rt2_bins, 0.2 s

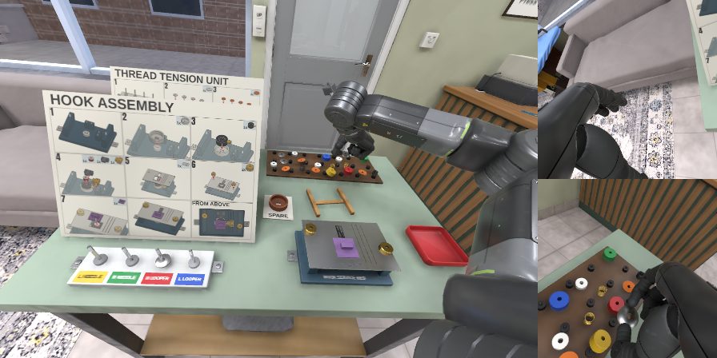R 485 -519 91, 25 -7 -97, -22 -98 1, 12, tips 17 28 107, 17 65 108, 6 44 66, -10 41 60, -21 40 54. L 419 369 312, 0 0 -100, -100 0 0, 96, tips 15 12 123, 21 -106 124, 4 -106 125, -13 -107 122, -28 -104 102. Base. Head -29 32. Camera 152 -44 416, 65 -41 -64, -48 -88 8

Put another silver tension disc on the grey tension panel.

0 110 168 143 125 133 152 233 128 128 128 128 128 128 128 128 128 128 128 128 128 128 128 128 128 128 128 128 128 0 128 128 128 128 128 128 128 128 128 128 128 128 128 128 128 128 128 128 128 128
